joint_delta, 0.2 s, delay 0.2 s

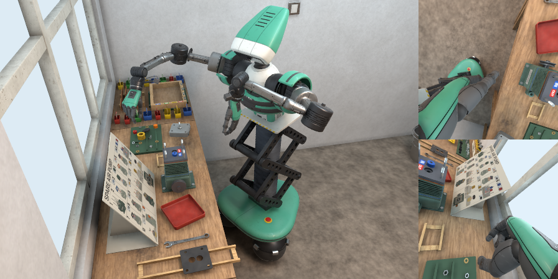R joints 121 52 -107 79 107 -56 -6, 632 -253 210, -1 1 -100, 86 50 0, 20, tips 15 22 124, 15 71 125, 7 43 74, -10 40 66, -21 39 60. L joints 113 59 -77 124 -70 91 3, 413 98 266, 32 -72 -61, 24 -56 79, 11, tips 69 -88 87, 29 -110 120, 5 -117 127, -18 -109 121, -42 -93 104. Torso joints 220. Base. Camera 1248 1113 1057, -50 -66 -56, -78 63 -4

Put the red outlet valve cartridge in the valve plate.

R451621498549458546412499t500500500i500500500m500500500r500500500l500500500 L501500500500500501500499t499501500i500501500m500500500r500500500l500500501 B500500500
